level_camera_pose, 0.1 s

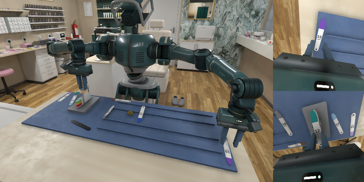R -279 329 743, 0 100 0, -96 0 28, 17. L 329 397 420, 1 100 1, -94 0 34, 30. Base. Camera 442, 0 43 90, 100 0 0
R430582436500600500404500528017 L582599355501600501406500534030 B500500500

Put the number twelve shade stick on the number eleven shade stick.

R430586436500600500404500528000
